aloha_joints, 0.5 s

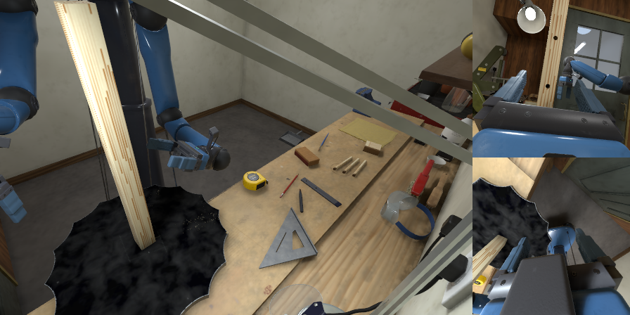R joints -20 47 68 0 -115 20, 638 -8 225, 0 0 -100, 0 -100 0, 94. L joints 43 1 92 121 -86 91, 482 326 297, 61 -61 51, -71 -71 0, 94. Torso joints 821. Camera 978 504 656, -81 2 -59, -1 100 5
[0.745, 0.016, 1.608, 2.108, -1.508, 1.593, 1.00, -0.356, 0.828, 1.182, 0.000, -2.010, 0.355, 1.00, 0.821]

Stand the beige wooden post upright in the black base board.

done
